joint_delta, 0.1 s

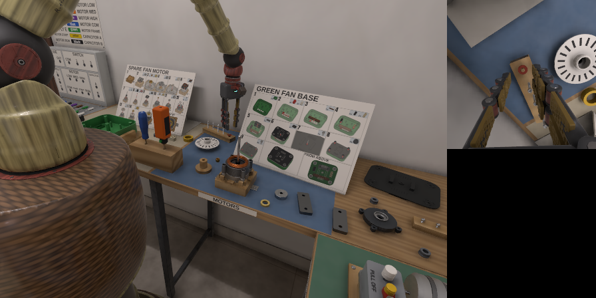R joints 18 39 30 68 0 43 -67, 680 -206 84, 0 0 -100, -75 66 0, 36. Torso joints 287. Base. Camera -242 -489 484, 83 28 -48, 33 -94 3

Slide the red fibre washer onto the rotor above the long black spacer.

R500514506496500484500500 B500500500
